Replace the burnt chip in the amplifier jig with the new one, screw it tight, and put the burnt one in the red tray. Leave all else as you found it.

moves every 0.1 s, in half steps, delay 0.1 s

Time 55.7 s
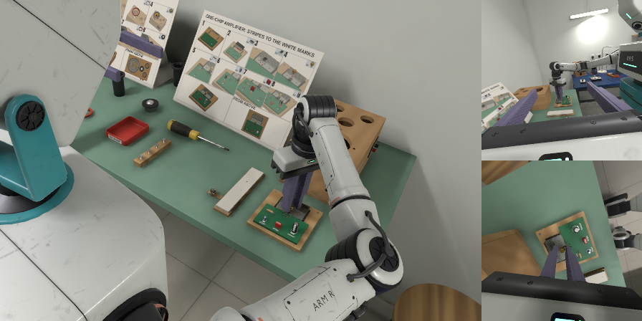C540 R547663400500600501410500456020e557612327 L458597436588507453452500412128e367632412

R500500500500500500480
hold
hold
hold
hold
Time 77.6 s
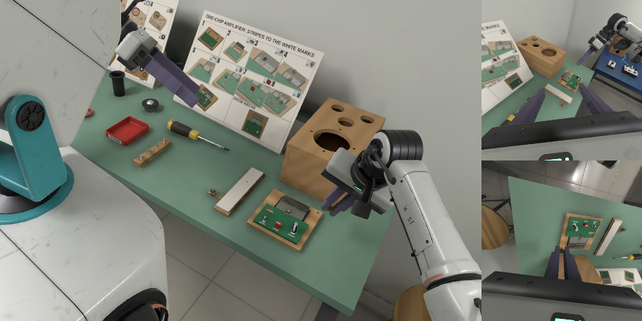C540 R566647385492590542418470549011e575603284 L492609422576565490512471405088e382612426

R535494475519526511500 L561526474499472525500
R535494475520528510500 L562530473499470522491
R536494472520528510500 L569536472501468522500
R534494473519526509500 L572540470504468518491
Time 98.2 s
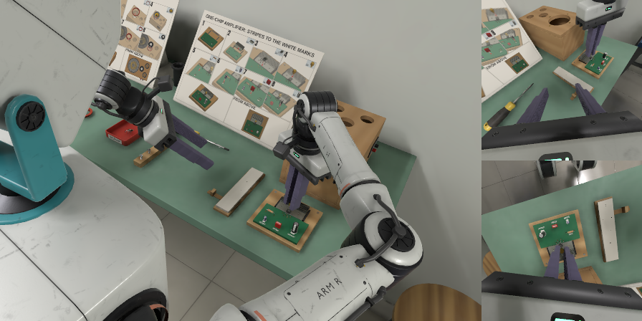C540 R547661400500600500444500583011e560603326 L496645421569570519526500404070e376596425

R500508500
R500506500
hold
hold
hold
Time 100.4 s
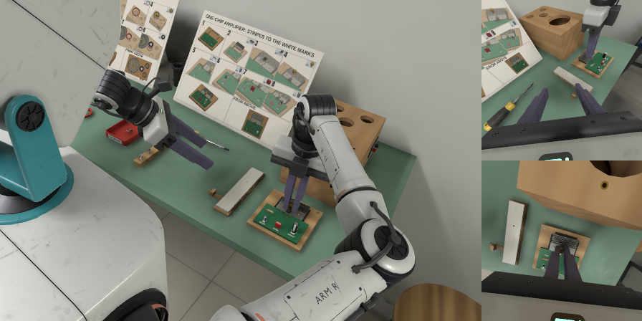C540 R547663400500600500587500450011e559606327 L496645421569570519526500404070e376596425

R500502500500608500500
R500502500500608500500
R500502500500606500500
R500502500500606500500
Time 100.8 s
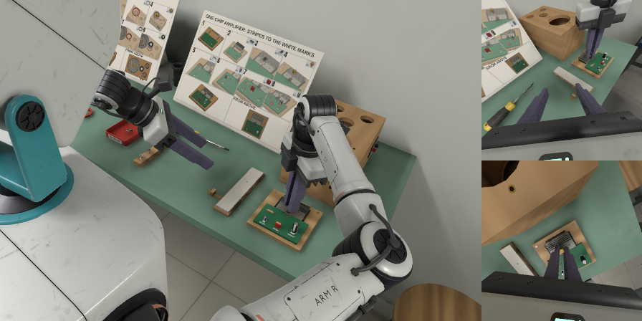C540 R547663400500600500523500403011e558608327 L496645421569570519526500404070e376596425

R500502500500608500500
R500502500500608500500e494518505
R500502500500606500500
R500502500500602500500
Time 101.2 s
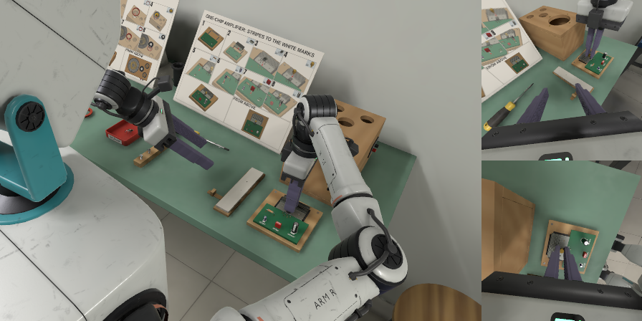C540 R547663400500600500446500416011e558610327 L496645421569570519526500404070e376596425

R500502500500580500500
R500502500500554500515
R500502500498528501509
hold
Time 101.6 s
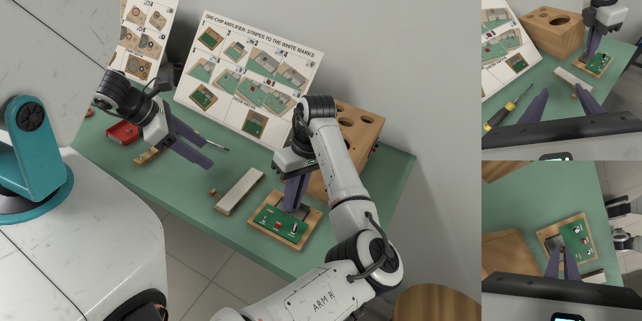C540 R547663400500600500410500456014e557613327 L496645421569570519526500404070e376596425

hold
hold
hold
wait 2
R500500500502472499500
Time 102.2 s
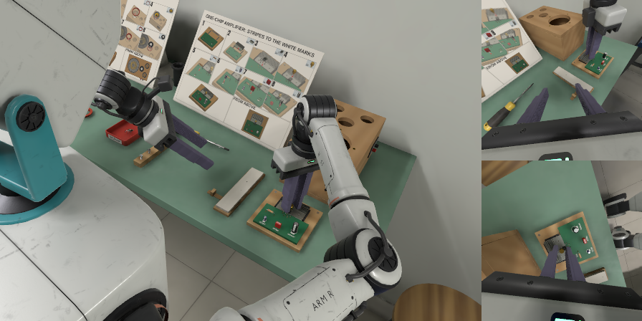C540 R547663400500600500410500456020e557613328 L496645421569570519526500404070e376596425

R500500500502442499500
R500500500500416500500
R501500502500400500500
R500500500500392500500
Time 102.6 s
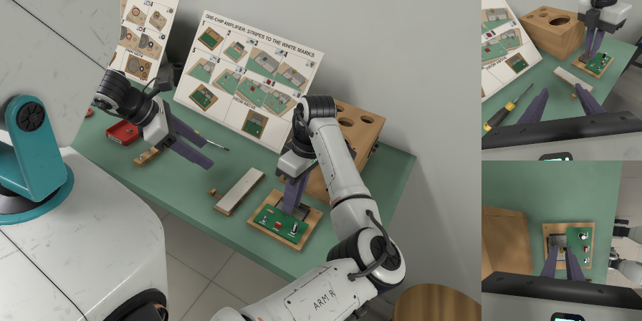C540 R547663400500600500441500419020e557611327 L496645421569570519526500404070e376596425

R500500500500390500500
R500500500500390500500
R500500500500392500500
R500500500500392500500
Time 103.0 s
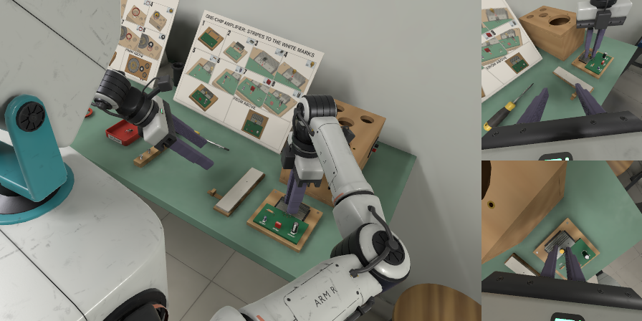C540 R547663400500600500530500404020e558608327 L496645421569570519526500404070e376596425

R500500500500392500500
R500500500500390500500
R500500500500390500500
R500500500500392500500
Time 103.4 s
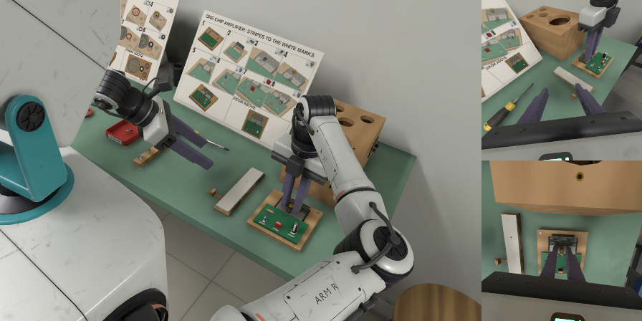C540 R547663400500600500590500457020e558606327 L496645421569570519526500404070e376596425

R500500500500392500500
R500500500501390502500
R500500500501390502500
R500500500500392500500
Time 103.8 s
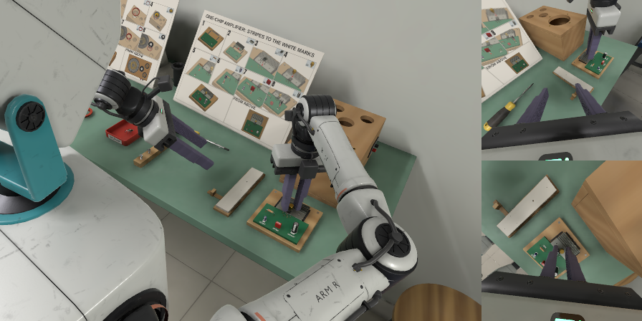C540 R547663400500600500596500528020e559605327 L496645421569570519526500404070e376596425

R500500500500392500500
R500500500500390500500
R500500500500390500500
R500498500500390500500
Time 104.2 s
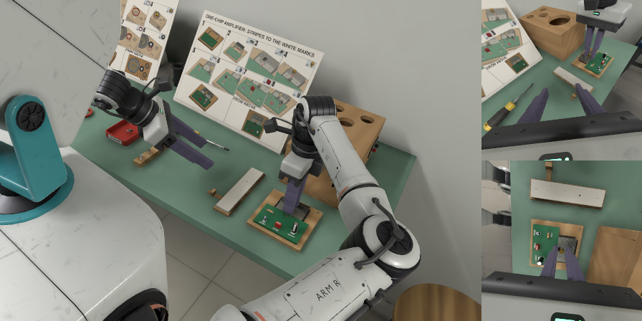C540 R547663400500600500545500589020e559604326 L496645421569570519526500404070e376596425

R500500500500390500500
R500500500500392500500
R500500500500392500500
R500500500500390500500
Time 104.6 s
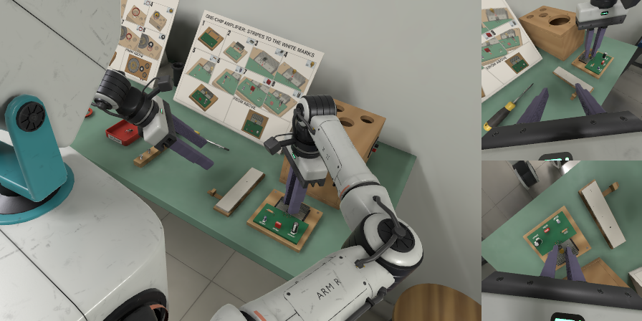C540 R547663400500600500455500589020e560602326 L496645421569570519526500404070e376596425

R500500500500390500500
R500500500500392500500
R500500500500396500500
R500500500500418500500
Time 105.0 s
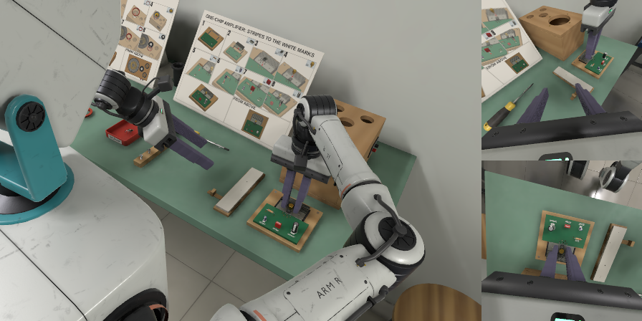C540 R547663400500600500407500538020e560602326 L496645421569570519526500404070e376596425

R500500500499446498500
R500500500499472498500
hold
hold
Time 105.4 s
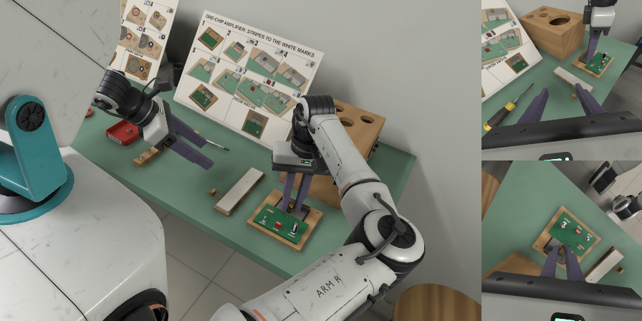C540 R547663400500600500400500503020e559601326 L496645421569570519526500404070e376596425

R500500500500502500480
hold
hold
hold
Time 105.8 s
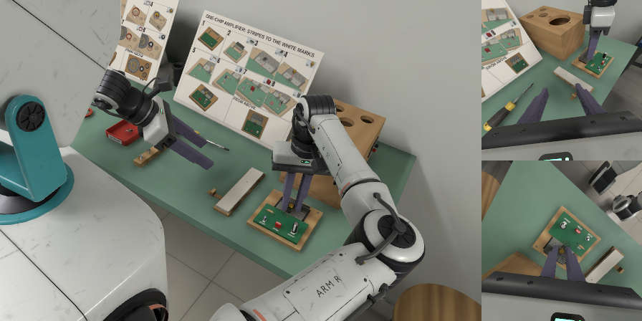C540 R547663400500600500400500504020e559601326 L496645421569570519526500404070e376596425

hold
hold
hold
hold
R500500500500526500500
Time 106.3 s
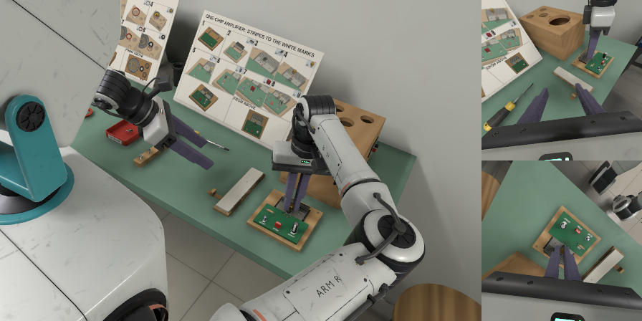C540 R547663400500600500400500504010e559601326 L496645421569570519526500404070e376596425

R500500500500558500500
R500500500500584500500
R500500500500600500500
R500500500500606500500
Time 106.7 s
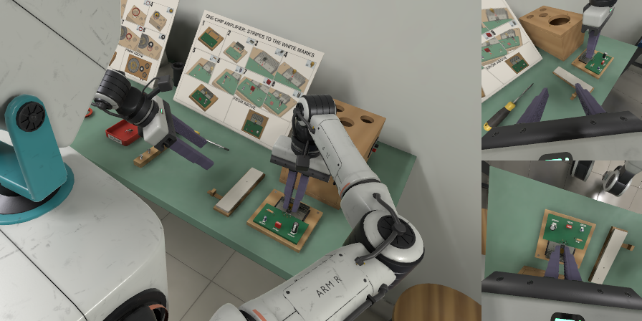C540 R547663400500600500413500550010e559601326 L496645421569570519526500404070e376596425

R500500500500608500500e498512501
R500500500500610500500
R500500500500610500500
R500502500500610500500
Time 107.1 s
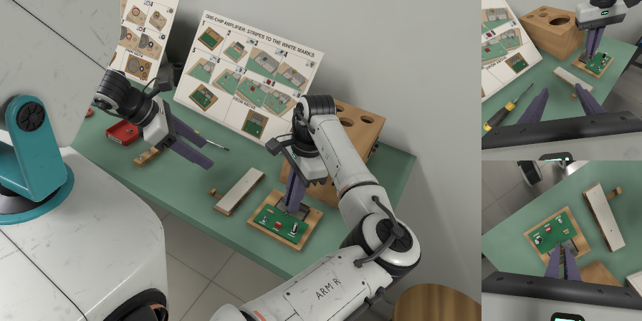C540 R547663400500600500477501597010e559603327 L496645421569570519526500404070e376596425

R500502500502608499500
R500502500502608499500
R500500500500610500500
R500500500500610500500
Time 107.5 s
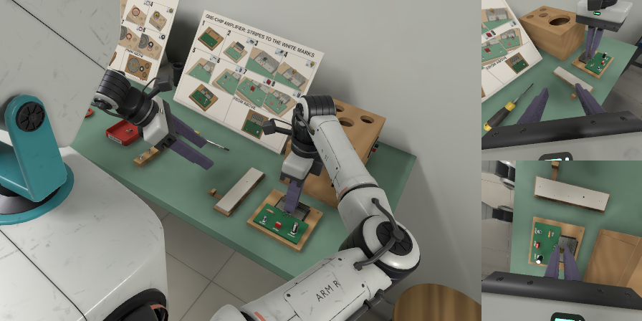C540 R547663400500600500565500576010e559604327 L496645421569570519526500404070e376596425

R500500500500608500500
R500500500500608500500
R500500500500610500500
R500500500502610499500
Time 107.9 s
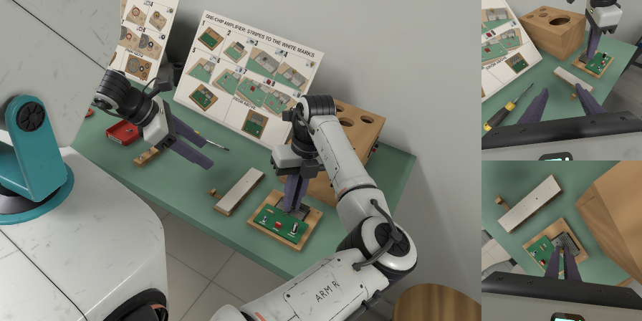C540 R547663400500600500599500515010e559605327 L496645421569570519526500404070e376596425

R500500500500610500500
R500500500500610500500
R500500500500608500500
R500500500500608500500
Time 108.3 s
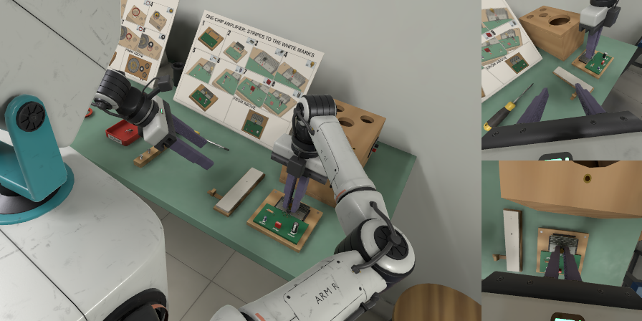C540 R547663400500600500571500429010e558607327 L496645421569570519526500404070e376596425

R500502500500610500500
R500502500500610500500e496514502
R500502500500608500500
R500502500500608500500
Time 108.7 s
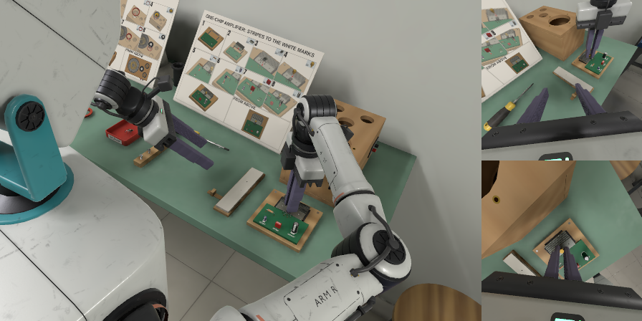C540 R547663400500600500496500400011e558609327 L496645421569570519526500404070e376596425

R500502500500610500500
R500502500500610500500
R500502500500604500500
R500502500498582501500
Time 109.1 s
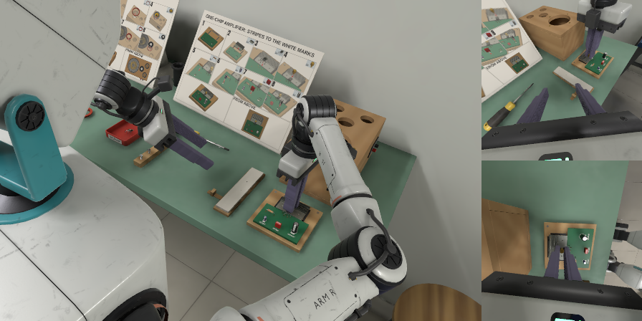C540 R547663400500600501425500434011e557611327 L496645421569570519526500404070e376596425

R500502500498554501514
R499502498500526500509
R499502498500508500500
hold
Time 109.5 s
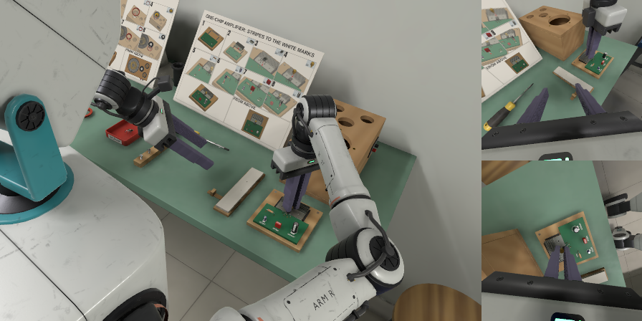C540 R547663400500600500410500455018e557612327 L496645421569570519526500404070e376596425

hold
hold
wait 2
R501498502500472500500
R500498500500442500500
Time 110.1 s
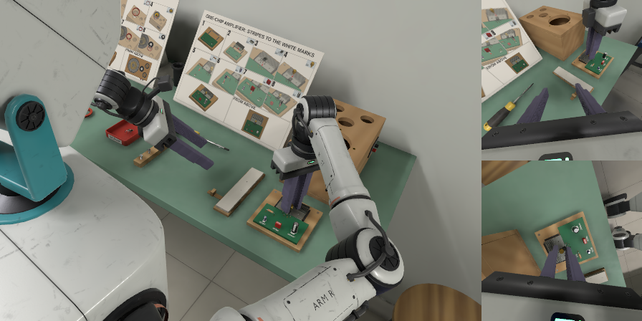C540 R547663400500600500412500453020e557612327 L496645421569570519526500404070e376596425

R500500500500418500500
R502502499500400500500
R500500500500392500500
R500500500500390500500
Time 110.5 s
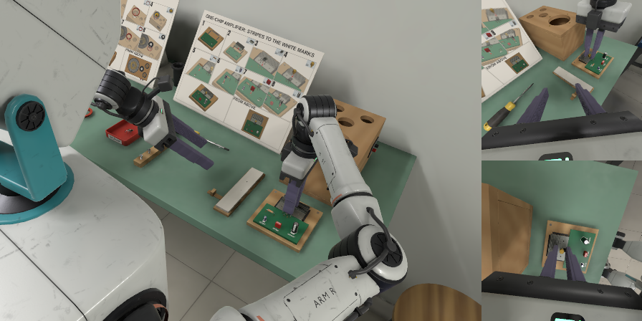C540 R547663400500600500459500409020e557610327 L496645421569570519526500404070e376596425

R500500500502390499500
R500500500500392500500
R500498500500392500500
R500500500500390500500
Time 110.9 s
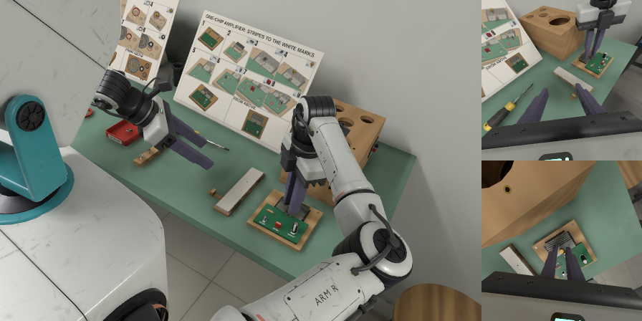C540 R547663400500600500539500408020e558608327 L496645421569570519526500404070e376596425

R500500500500390500500
R500500500500392500500
R500500500501392502500
R500500500500390500500
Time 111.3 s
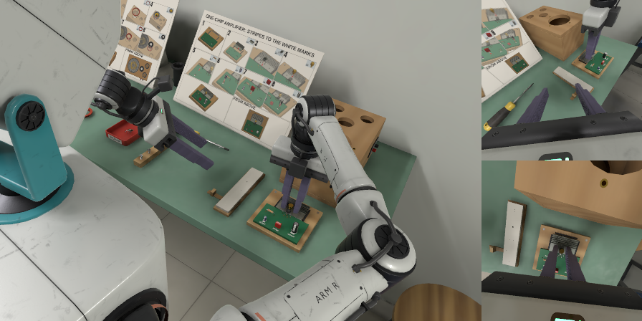C540 R547663400500600500594500467020e559606327 L496645421569570519526500404070e376596425

R500500500500390500500
R500500500500390500500
R502500499500392500500
R500500500500392500500
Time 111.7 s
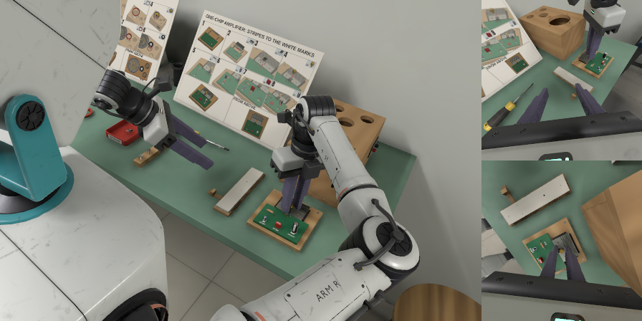C540 R547663400500600500588500547020e559604326 L496645421569570519526500404070e376596425

R498498501500390500500
R500498500500390500500
R500500500500392500500
R500502500498392501500
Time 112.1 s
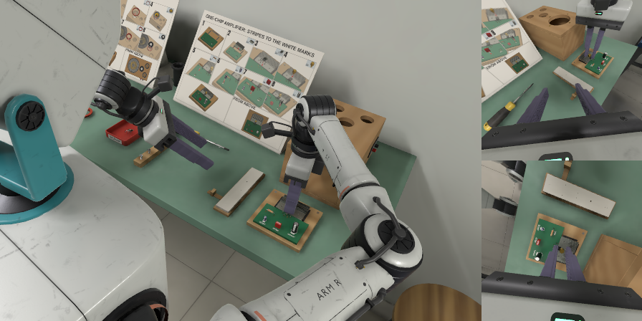C540 R547663400500600500525500597020e559603326 L496645421569570519526500404070e376596425

R500500500498390501500
R500500500500390500500
R500500500502390499500
R500500500500390500500
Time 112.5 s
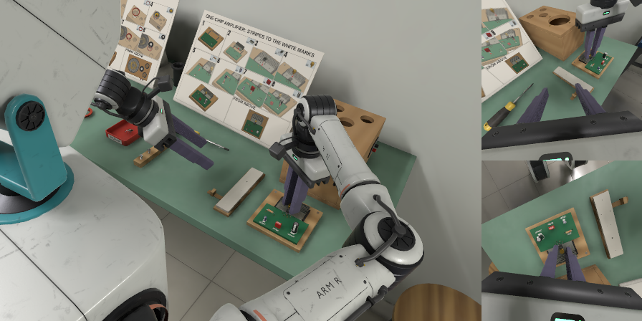C540 R547663400500600500446500584020e559602326 L496645421569570519526500404070e376596425

R500500500500392500500
R500500500500396500500
R500500500500418500500
R500500500500446500500
